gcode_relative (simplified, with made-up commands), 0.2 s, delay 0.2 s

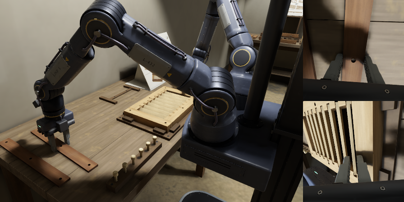R 323 -206 886, 0 70 -71, 0 -71 -70, 12. L 520 403 834, 0 0 -100, -6 -100 0, 41. Base. Camera -97 773 1338, 48 -76 -44, -84 -55 2

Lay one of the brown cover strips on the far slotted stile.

T1 G91 G1 X0.1 Y-1.6 Z2.0 A0.0 B0.0 C0.0 S12.8
T2 G91 G1 X-0.5 Y0.2 Z5.9 A0.0 B0.0 C0.0 S26.7
